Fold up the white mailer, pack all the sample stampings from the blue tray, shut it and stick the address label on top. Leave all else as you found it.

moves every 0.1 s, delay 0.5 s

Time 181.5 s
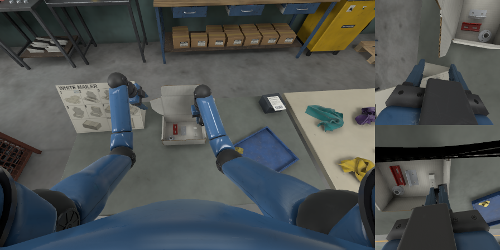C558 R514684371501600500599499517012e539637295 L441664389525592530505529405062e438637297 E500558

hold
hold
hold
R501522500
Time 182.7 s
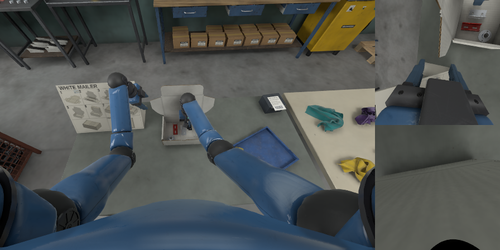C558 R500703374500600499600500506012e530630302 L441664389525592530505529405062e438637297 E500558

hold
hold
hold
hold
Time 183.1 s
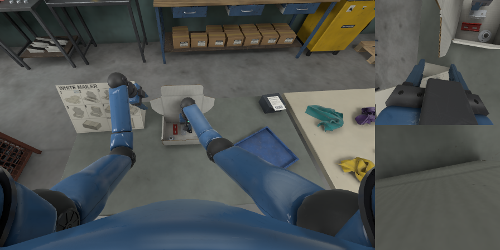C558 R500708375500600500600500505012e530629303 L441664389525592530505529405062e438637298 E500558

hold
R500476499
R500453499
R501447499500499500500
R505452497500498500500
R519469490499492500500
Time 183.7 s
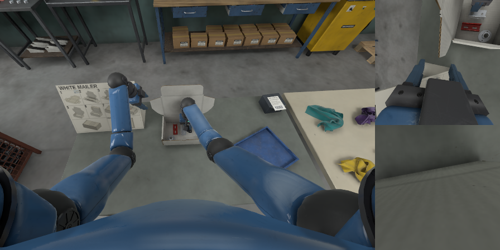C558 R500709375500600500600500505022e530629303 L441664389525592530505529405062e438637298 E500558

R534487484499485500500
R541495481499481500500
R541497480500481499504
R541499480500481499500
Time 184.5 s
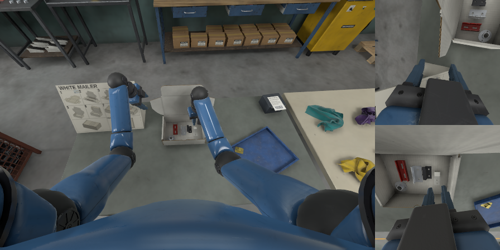C558 R514684367499600500596501528022e538638293 L441664389525592530505529405062e438637297 E500558

R539507481500483499500
R538507481500483500500
R536508482500483500500
R536509482500483499500
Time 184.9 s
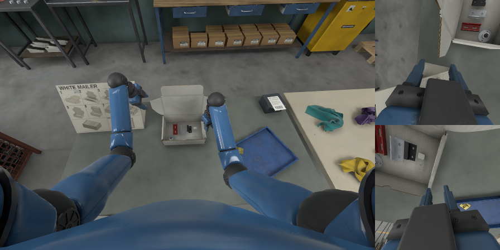C558 R532685359499600500584501555035e546645284 L441664389525592530505529405062e438637298 E500558

R536509482499483499500
R536508483499483500500
R536508483500483500500
R536508482501483499500
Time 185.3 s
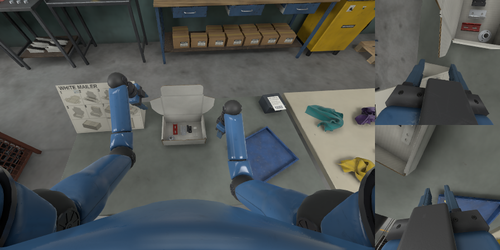C558 R549688351499600500566500575035e552649274 L441664389525592530505529405062e438637298 E500558

R534508483500484499500
R521505489500490499500
hold
hold
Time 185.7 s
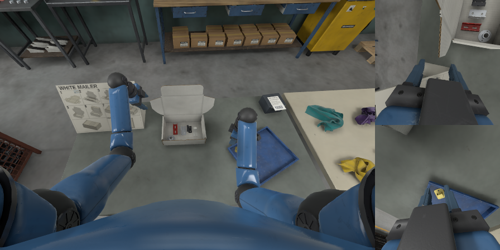C558 R565692343499600500545501589035e556651267 L441664389525592530505529405062e438637298 E500558

hold
hold
hold
R503519499
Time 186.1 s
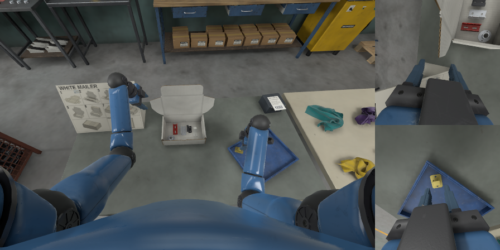C558 R576694337500600500527500596035e557652262 L441664389525592530505529405062e437637298 E500558

R505536499
R503532499
R501519499500500500466
R500510499
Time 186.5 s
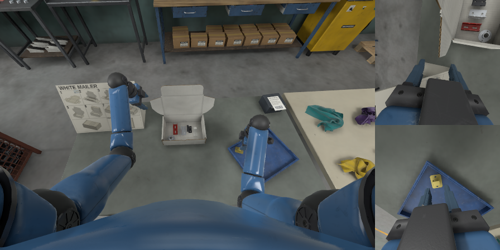C558 R576694337500600500527500596035e557652261 L441664389525592530505529405062e438637297 E500558

R500504500
R500501500
hold
hold
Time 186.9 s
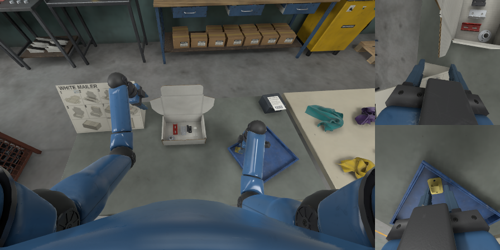C558 R577706337500600500527500596035e557652260 L441664389525592530505529405062e438637298 E500558

hold
hold
hold
R497482501
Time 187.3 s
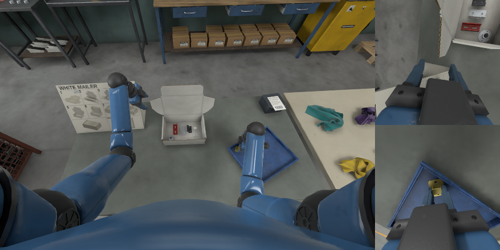C558 R578708337500600500527500596022e557652260 L441664389525592530505529405062e438637298 E500558

R492465502500499500500
R475466506501497500500
R459475510502495501500
R451480512502495501500
R450480513503495501500
R450480513503494501500
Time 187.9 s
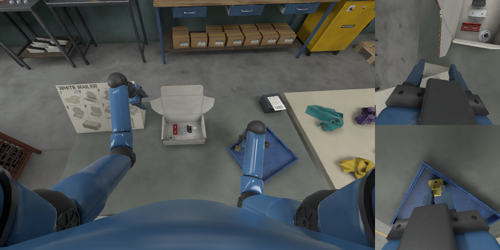C558 R577703338500600500527499596022e557652260 L441664389525592530505529405062e438637297 E500558

R450480513502494501500
R450485513501494501500
R449490514500494500500
R448494514499493500500
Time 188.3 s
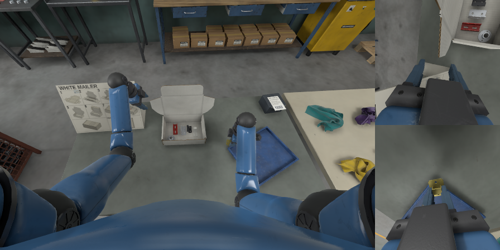C558 R559692342500600503521497598022e555652262 L441664389525592530505529405062e438637298 E500558

R447497514498493501500
R448501513497493500500
R450505512498494500500
R451507512498494500500
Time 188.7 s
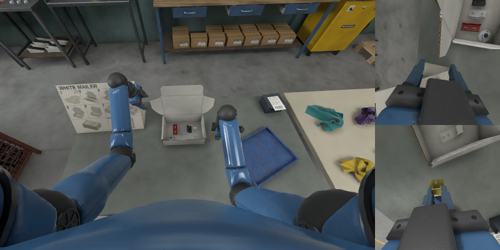C558 R537685348499600506512494599022e550651268 L441664389525592530505529405062e438637298 E500558

R455507512498494500500
R472503507
R491500502
hold
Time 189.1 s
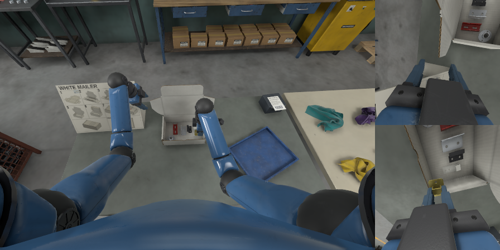C558 R514684353500600502501498600022e542647278 L441664389525592530505529405062e438637297 E500558

L501499499
R501500500
hold
R500511500
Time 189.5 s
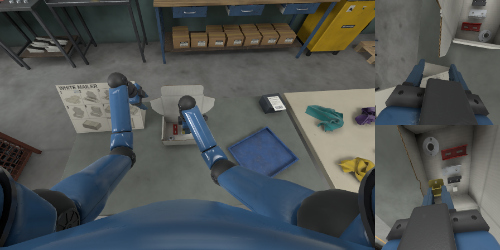C558 R499687357500600500495500600022e534641286 L441664389525592530505529405062e438637297 E500558

R500532500
R501543500
R501541500
R501531499
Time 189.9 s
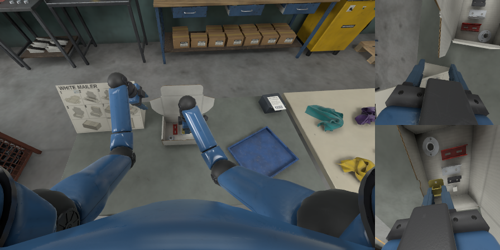C558 R499687357500600500495500600022e533642286 L441664389525592530505529405062e437637298 E500558

R500519499
R500509500500500500514
R500504500500500500510
hold
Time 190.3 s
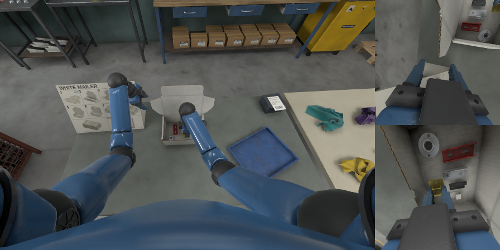C558 R499701357500600500495500600022e534642286 L441664389525592530505529405062e438637297 E500558

hold
hold
hold
hold
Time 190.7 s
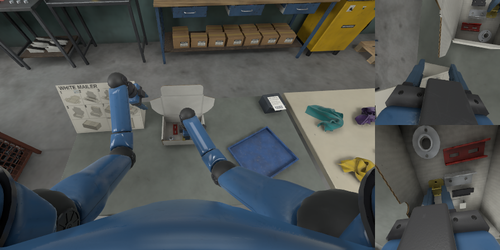C558 R499708357500600500495500600022e534642286 L441664389525592530505529405062e438637297 E500558

hold
R500476500
R500453500
R500447500501500500500
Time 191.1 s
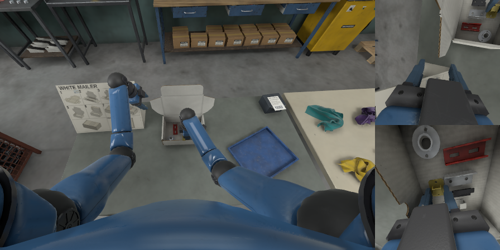C558 R499709357500600500495500600032e534642286 L441664389525592530505529405062e438637297 E500558

R502452501502500500503
R507466507509499501500
R512482513516499502508
R518487516521499503500
R524483518525499503514
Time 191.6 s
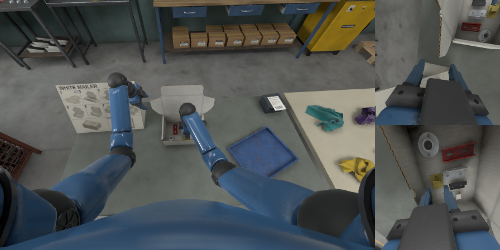C558 R499696357500600500495500600032e534642285 L441664389525592530505529405062e438637297 E500558

R530475520528499504500
R535469521530498504507
R539466520526497504500
R540465519520497504508
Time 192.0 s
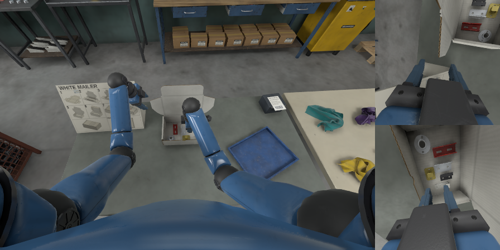C558 R503683361497598517494482598038e537644282 L441664389525592530505529405062e438637297 E500558

R541468520512497504500
R540473521503496505500
R537482526490496505500
R533493530480497505500
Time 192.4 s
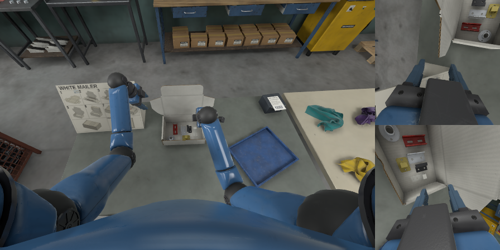C558 R515674369492585552494448585053e545650268 L441664389525592530505529405062e438637298 E500558

R524504530476497505500
R514512526477498504505
R506513520482499503500
R502511514487500502500
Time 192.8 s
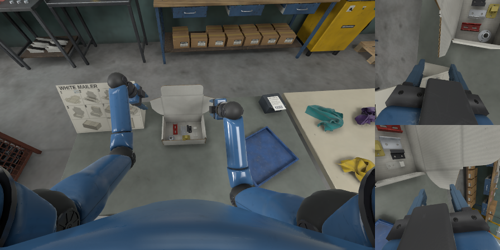C558 R534659379481575564494434575061e551651268 L441664389525592530505529405062e438637298 E500558

R500505506493500501497
R500501501
hold
R500500500501500499507
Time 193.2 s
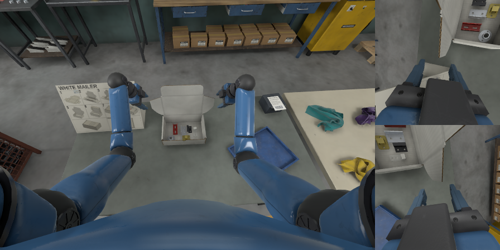C558 R543662391474590535495463593061e555640294 L441664389525592530505529405062e438637297 E500558

hold
R500500500500500500500
hold
R500499499
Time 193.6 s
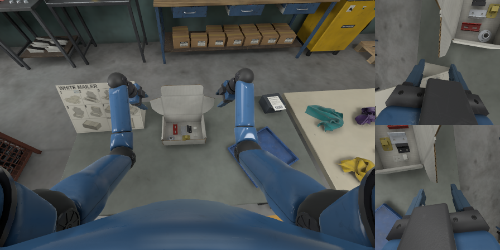C558 R544664394472592526495471596066e556634303 L441664389525592530505529405062e438637298 E500558

hold
hold
hold
R501500500 L501500500
R502500499500501500500 L502500501500501500500 B500499502
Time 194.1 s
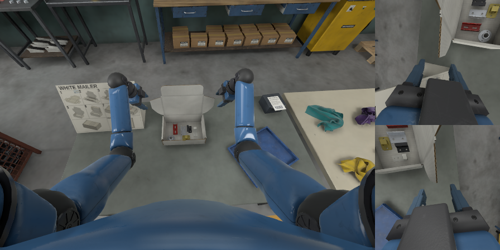C558 R544664394472592527495471595063e556634302 L441664389525592530505529405062e438637297 E500558

R503499499 L503500502 B500498505
R505500498500502500500 L504499503500501500500 B499496508
R507500497500502500500 L506499505500502500500 B499495510
R508499496500502500500 L508499505500503500500 B499493512
R509499497500503500500 L509499506500503500500 B499492513
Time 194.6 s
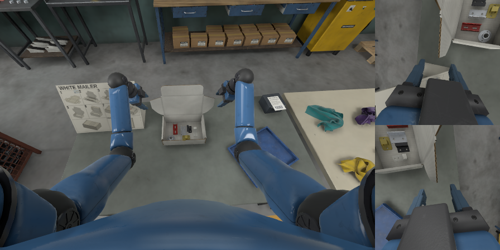C558 R544664394473592527495471595063e556634302 L441664389525592530505529405062e438637298 E500558

R510500497500503500500 L510500507500503500500 B499491516
R511500495500503500500 L512500508500503500500 B499491518
R511500494500504500500 L512499509500504500500 B499490519
R512500494500504500500 L512499508500504500500 B498489520
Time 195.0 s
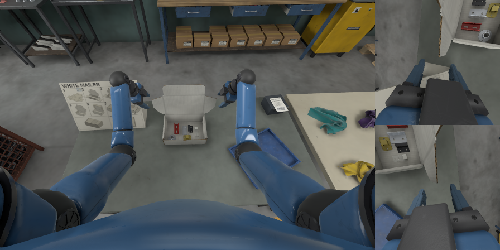C558 R546664393473592528498471596063e557635301 L443664391526592529502529404062e438636299 E500558

R512499494500504500500 L513499508500504500500 B498488521
R513499493500505500500 L515499508500504500500 B498488522
R514500492500505500500 L516499509501505500500 B499488523
R514500492500504500500 L515500509501505500500 B499488523
